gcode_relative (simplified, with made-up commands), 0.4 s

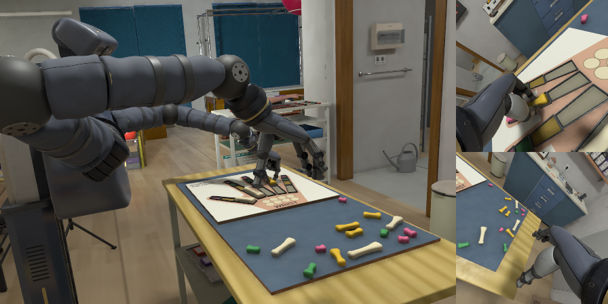R 398 -434 251, 0 0 -100, 100 0 0, 96, tips 15 -12 123, 21 106 124, 4 106 125, -13 107 122, -28 104 102. L 656 167 41, 0 0 -100, -99 13 0, 4, tips 15 -32 124, 16 -57 125, 6 -45 63, -10 -42 56, -22 -41 51. Base. Camera 86 -1029 463, 31 92 -23, 94 -34 -8

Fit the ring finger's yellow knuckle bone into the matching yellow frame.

T2 G91 G1 X0.1 Y0.0 Z0.9 A0.0 B0.0 C0.0 S5.0
T2 M100 (thumb) -0.8 13.1 3.7
T2 M100 (index) -1.9 -12.3 4.0
